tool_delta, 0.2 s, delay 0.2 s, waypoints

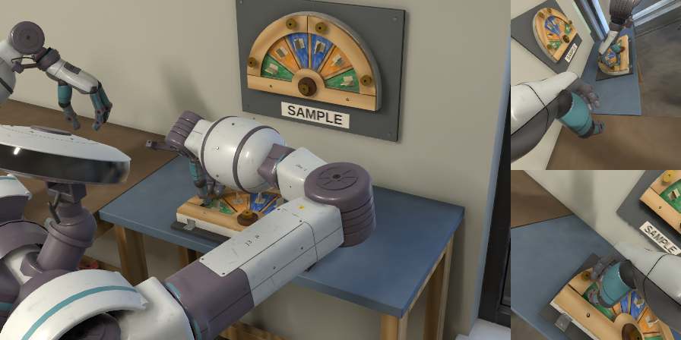R -151 846 1446, 1 100 2, 35 -3 94, 25, tips 22 35 153, 33 80 154, 9 80 154. L -472 706 1596, 0 100 1, -100 0 1, 32, tips 22 -32 154, 34 -84 155, 9 -84 155. Camera 1755, -2 48 88, 100 5 0

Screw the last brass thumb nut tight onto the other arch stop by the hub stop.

R527525500501501499498t499500500i500495499m500500500 L501502500500500501501t500500500i500500500m500500500
